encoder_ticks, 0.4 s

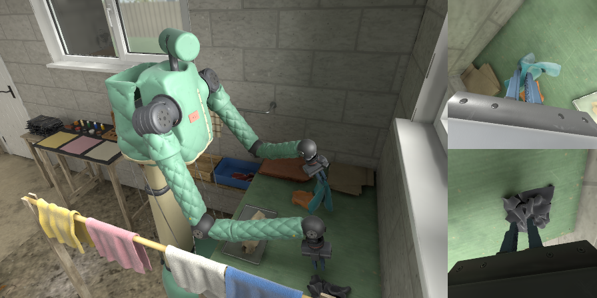R joints 18 5 -3 94 1 -98 -88, 806 -272 936, 24 -7 -97, 97 2 24, 19. L joints 26 17 -32 112 8 -105 -19, 760 113 1089, 45 11 -89, -70 -58 -43, 11. Torso joints 944. Base. Camera 769 -1052 1974, -36 77 -53, 92 39 -6
2253,2102,2013,3119,2061,936,1045,19,2343,2238,1679,3322,2143,854,1831,11,944,0,0,2048

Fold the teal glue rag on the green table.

2251,2102,2013,3123,2062,935,1045,19,2420,2211,1627,3203,2202,917,1706,7,944,0,0,2048
